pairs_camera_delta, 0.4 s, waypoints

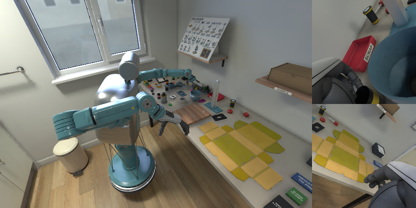R 79 132 678, 9 82 57, 100 -9 -2, 96, tips 15 -12 123, 21 106 124, 4 106 125. L 409 -108 1413, 9 82 57, -97 -6 24, 16, tips 17 -25 106, 18 -67 107, 7 -44 72. Base. Camera 1541, -9 -82 -57

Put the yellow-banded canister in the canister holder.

R: position x=+0 y=-1 z=+0 | L: position x=-4 y=-12 z=-6 grip=-15 thumb thumb_x=+0 thumb_y=-5 thumb_z=-1 index index_x=+0 index_y=+6 index_z=-1 middle middle_x=+0 middle_y=+0 middle_z=-4 | base forward=+0 left=+0 turn_left=+0.0
